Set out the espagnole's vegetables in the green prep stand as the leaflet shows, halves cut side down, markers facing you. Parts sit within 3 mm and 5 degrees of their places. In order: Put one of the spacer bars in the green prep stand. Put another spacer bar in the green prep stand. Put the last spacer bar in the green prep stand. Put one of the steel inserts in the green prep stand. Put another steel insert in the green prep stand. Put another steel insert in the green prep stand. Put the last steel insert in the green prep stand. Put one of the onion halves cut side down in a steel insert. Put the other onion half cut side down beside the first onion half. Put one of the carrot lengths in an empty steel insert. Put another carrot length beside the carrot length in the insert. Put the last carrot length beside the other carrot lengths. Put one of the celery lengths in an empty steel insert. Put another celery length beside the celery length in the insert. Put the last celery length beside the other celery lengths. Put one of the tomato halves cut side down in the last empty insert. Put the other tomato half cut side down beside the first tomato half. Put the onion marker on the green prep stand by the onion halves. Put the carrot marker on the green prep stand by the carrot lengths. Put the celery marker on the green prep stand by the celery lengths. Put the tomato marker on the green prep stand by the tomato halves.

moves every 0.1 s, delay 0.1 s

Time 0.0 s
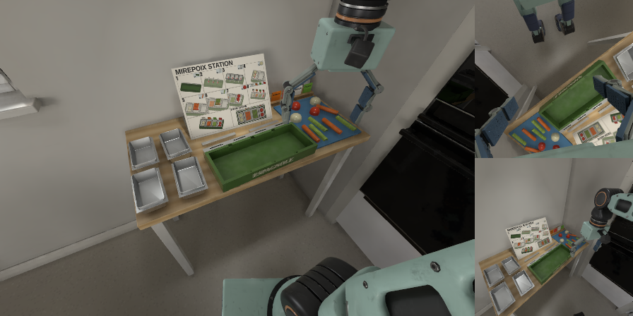C547 R544565340500600500400500499138e542500253

hold
R500498500
R500492500e500492500
R500484500e500483500
R500478500e500479500
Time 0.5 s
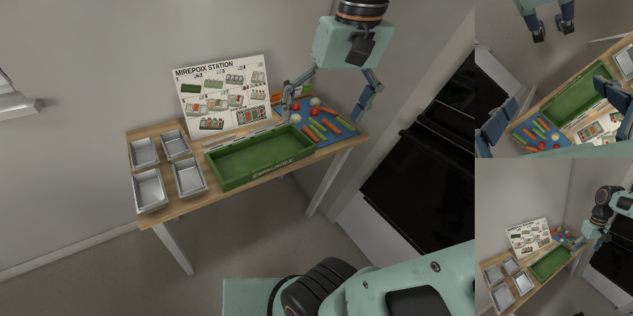C547 R544564340500600500400500499138e542501253

R500475500e500479500
R500477500e500479500
R500479500e500479500
R500479500e500479500
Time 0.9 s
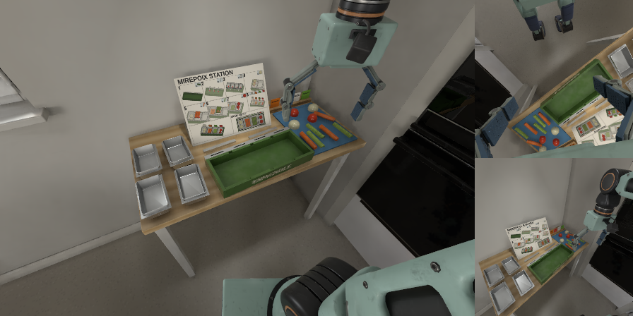C547 R544563340500600501400500499138e542501253

R500478500e499479500
R500480500e500479500
R500482500e500479500
R500486500e500480500
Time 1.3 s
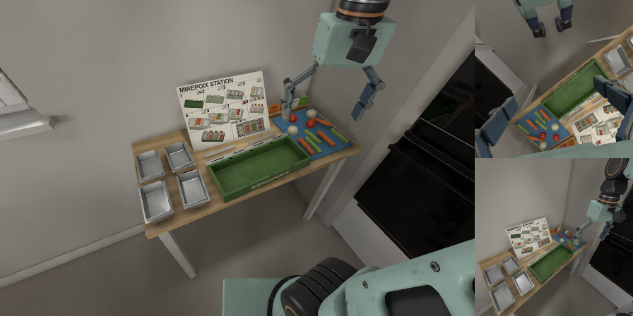C547 R544563340500600500400500499138e542501253

R500493500e500488500
hold
hold
hold
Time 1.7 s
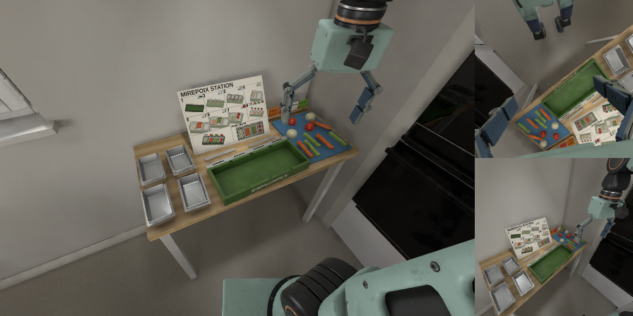C547 R544565340500600500400500499138e542500253

hold
hold
B504499506
B512497519
B521494534
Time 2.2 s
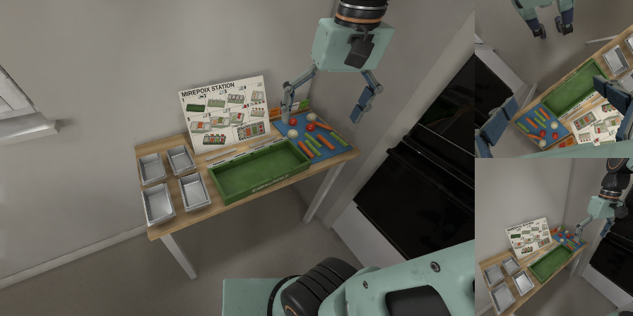C547 R544565340500600501400500499138e542500253

B530492547
B537491558
B542490565
B544490569
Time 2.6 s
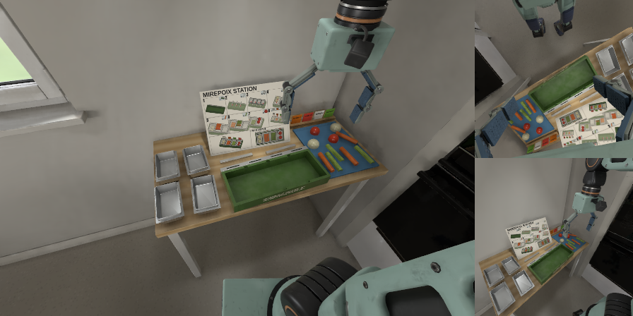C547 R544565340500600501400500499138e542500250

B544490569
B542490566
B537491559
B531492549
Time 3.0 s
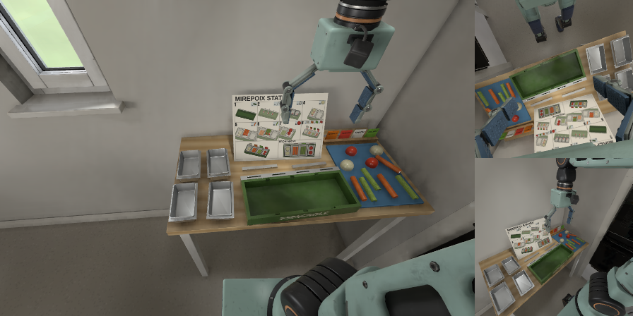C547 R544565340500600500400500499138e542500250

B523494536
B513497522
hold
hold
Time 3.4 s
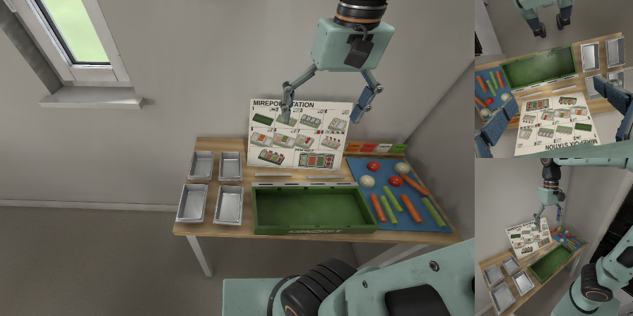C547 R544565340500600500400500499138e542500252

hold
hold
hold
hold
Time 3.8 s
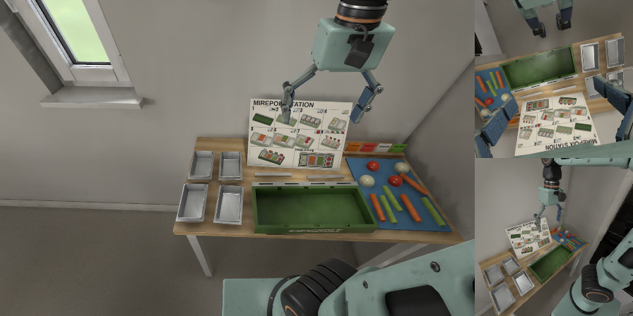C547 R544565340500600500400500499138e542500253

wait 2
R501501502500501499500
R503503505500503498500
R505506509500506496500
R506508511500508495500e489499510
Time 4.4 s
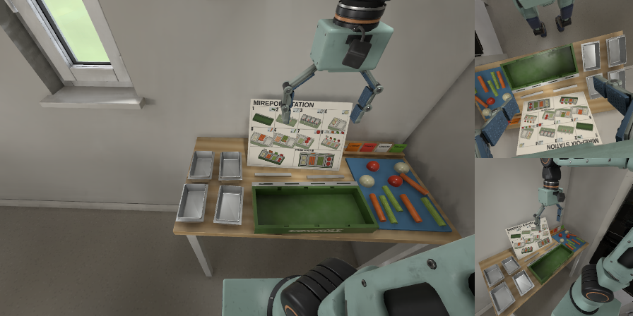C547 R544566341501600500400501501138e542500254

R508510513501509494500e487499513
R510513516501510493500e488499517
R512517519500511493500e489499522
R515520521500513493500
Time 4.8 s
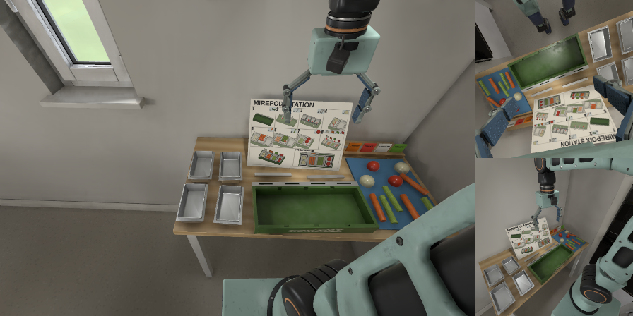C547 R548570347510599500402510515138e537499260

R518524522501514493500
R521528522501514493500
R522532521501515494500e501505532
R523536521501515495500e508506533
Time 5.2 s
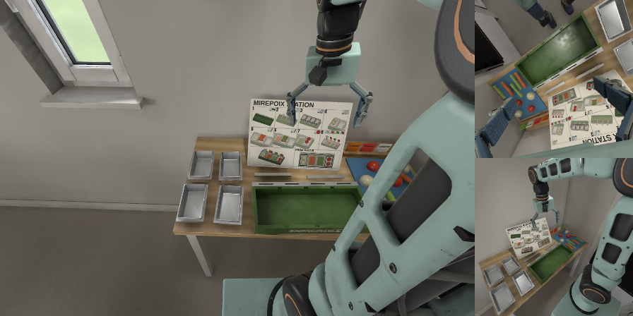C547 R555581357520598497408520535138e532500273

R528542521502517496500e513509536
R527545519502516498500e516510534
R523543515502515500500e520511530
R523544513503515501500e525513527
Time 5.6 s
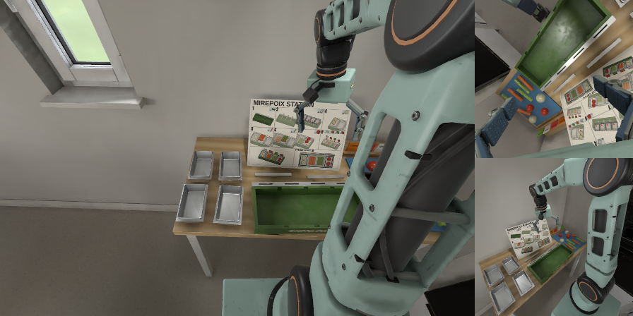C547 R568600366524597491422524558138e540505292

R522544512504515502500e529514523
R520542510504514504500e531514518
R517539508505514505500e533514514
R515536506505514505500e533514510
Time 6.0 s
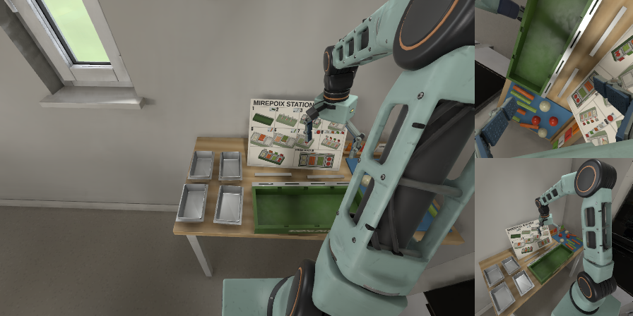C547 R576617371518598490435519574138e550510301

R513532505505513505500e532514507
R510528506505512506500e530514503
R508524505505512506500e528513501
R508519505504510505500e525511499
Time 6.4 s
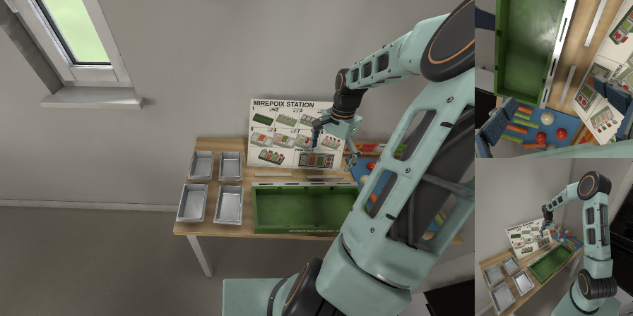C547 R582632374508599494451509587138e564517304

R506514504504509504500e521510497
R504511503504507503500e516508496
R503507502503505502500e511505497
R502504501501503502500
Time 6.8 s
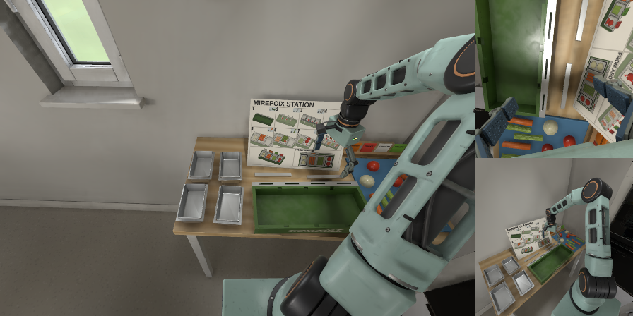C547 R585639376501600499464501593138e575522304

hold
hold
hold
hold
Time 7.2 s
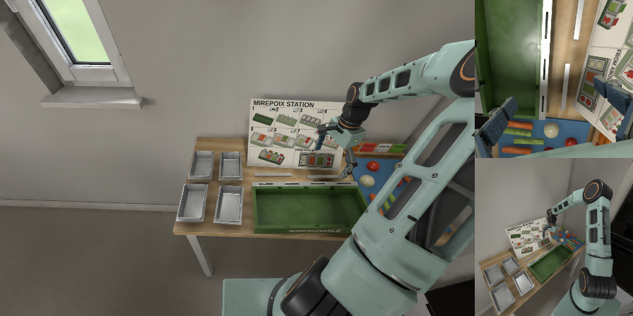C547 R585640376500600500466500594138e575522304

R504506503500502500460
R508514507500505500460
R512523511500510500460
R515528513500514500460
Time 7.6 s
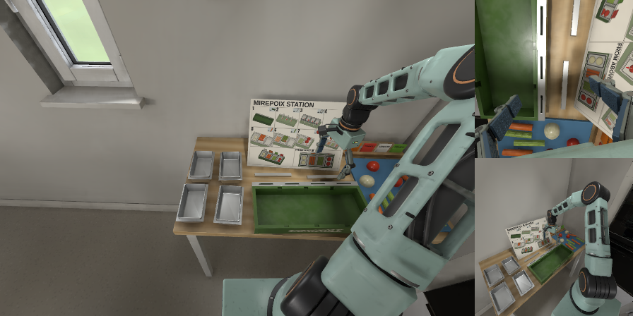C547 R588644378500600500471500596121e576525306

R516529514501516499460
R515527513501514499460
R511520510501509499464
R508513507501505500500
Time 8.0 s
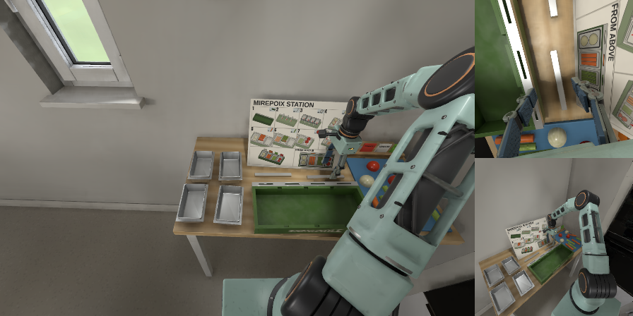C547 R594656384500600500492500600064e579534314

R504506503
hold
R500500500500500499500
hold
